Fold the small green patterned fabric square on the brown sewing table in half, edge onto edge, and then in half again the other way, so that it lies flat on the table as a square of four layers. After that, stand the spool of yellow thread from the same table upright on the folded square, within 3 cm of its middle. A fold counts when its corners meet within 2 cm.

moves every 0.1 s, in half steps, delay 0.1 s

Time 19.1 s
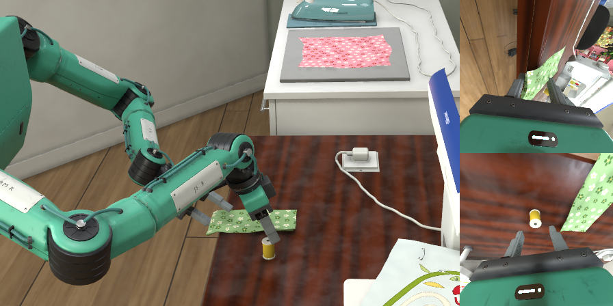C528 R507721584533594508478500598055e426675511 L481737622580549465550414494049e417707732

L486494501
L487494501
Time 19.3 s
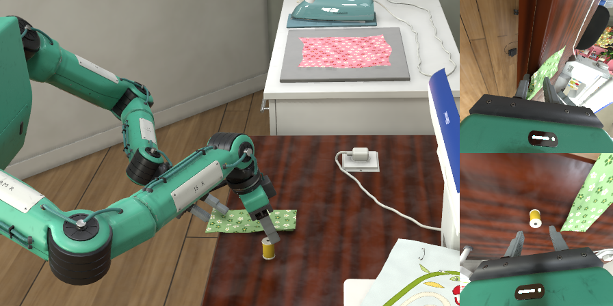C528 R507721584533594508478500598055e426675511 L480737622580549465550414494020e417707733

hold
hold
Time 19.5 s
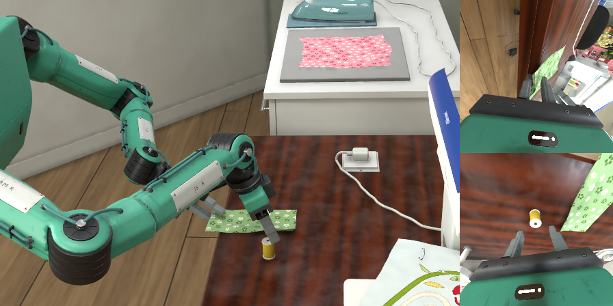C528 R507721584533594508478500598055e426675511 L478736622580549465550414494020e416707733

L497498499500500500480
hold
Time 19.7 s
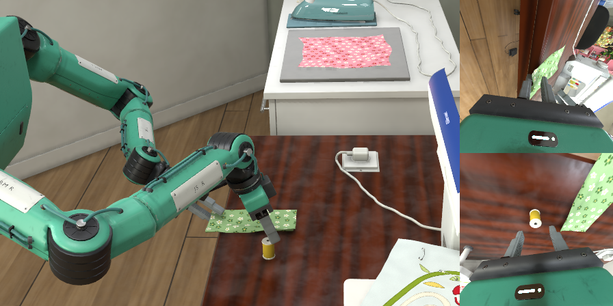C528 R507721584533594508478500598055e426675511 L478736622580549465550414494020e416707733

hold
hold
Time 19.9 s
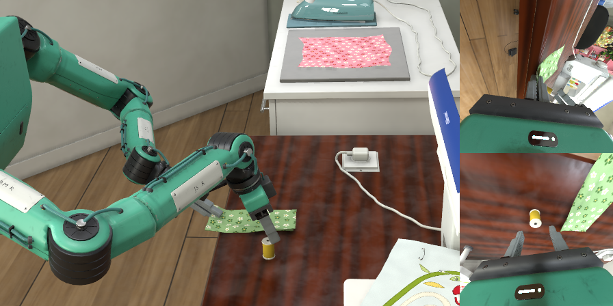C528 R507721584533594508478500598055e426675511 L478736622580548465550413494002e416707733

L498502501500500500500
hold
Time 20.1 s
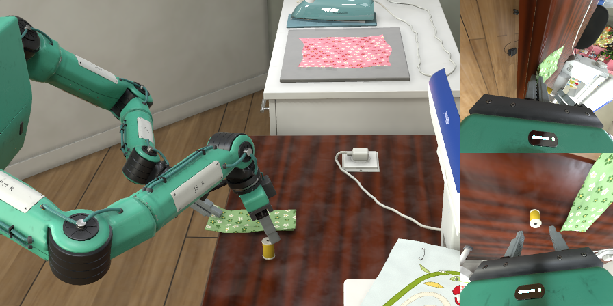C528 R507721584533594508478500598055e426675511 L478736622580548465550413494002e416707733

hold
R497514499 L497490499501500508500
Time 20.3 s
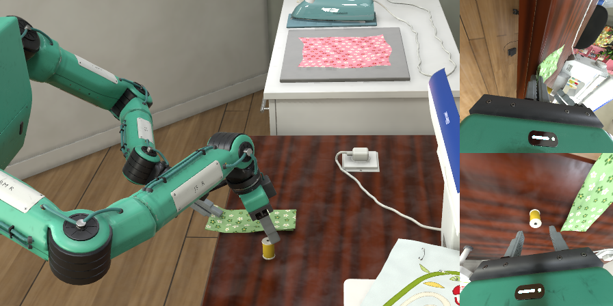C528 R507721584533594508478500598055e426675511 L478736622580548465549413495002e416708733

R497530499 L500478500503500518500
R499546498 L510462498504500526500
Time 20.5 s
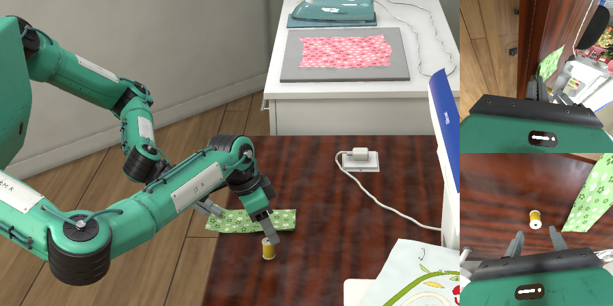C528 R507723584533594508478500598055e426675511 L478734622579551465552415494002e417707733

R500548500 L518454497504500533500
R497540499 L525452497504500537500
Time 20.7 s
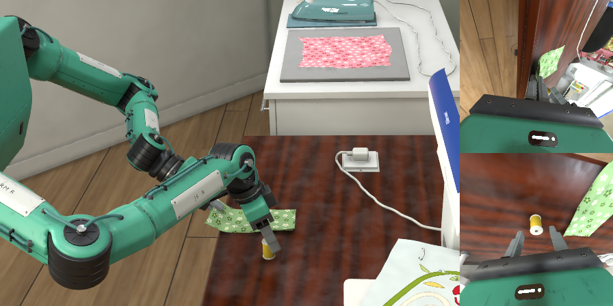C528 R507728584533594508478500598055e425677511 L480730622573559466561421493002e421704733

R498524501499500498485e499506503 L531456496504500537500
R498510501 L540462493501500536500
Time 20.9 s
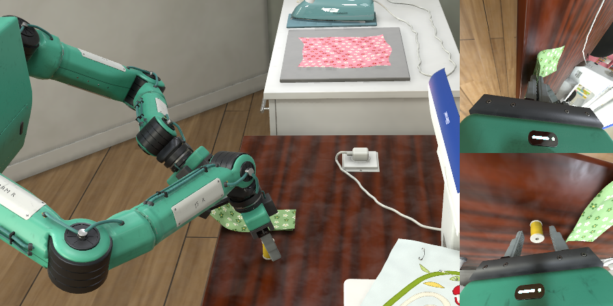C528 R507732584533594508478500598055e424680512 L483726622565569467571430492002e426699731

R498502501500500500463 L545470493501500536500
R497498499502500499500 L549480494504500537500
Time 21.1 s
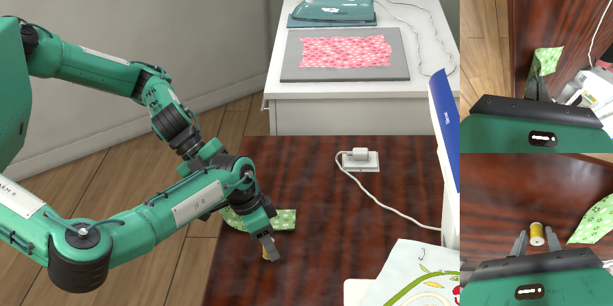C528 R507733584533594507478500598030e425679512 L487722621555577468579440491002e432694729

L554486494504500537500
L553496492503500535500
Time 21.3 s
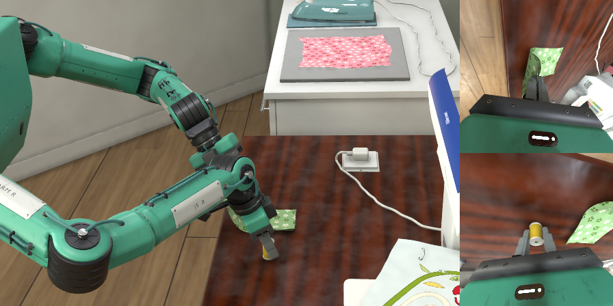C528 R507733584534594508478500598026e424680512 L493721620544584469587451490002e436690725

L551504493503500535500
R498498501 L547514494503500535500
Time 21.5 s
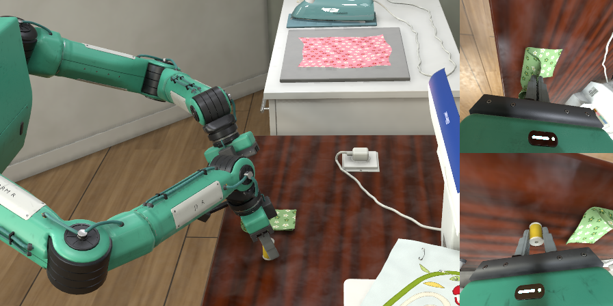C528 R507733584534594508478500598026e424680511 L499721619533590470592463490002e440687720

L543522496503500535500
L539530495503500535500
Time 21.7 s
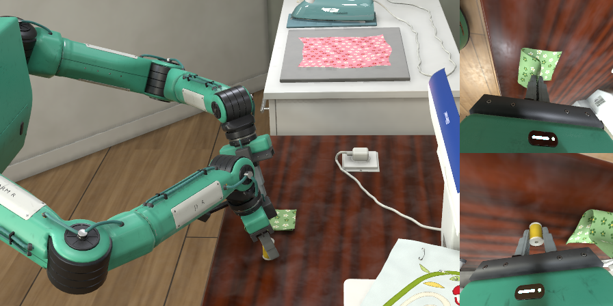C528 R507733584534594508478500598026e424680511 L504723619521594472596475489002e443686715

L531534496503500535500
L521536498504498531500
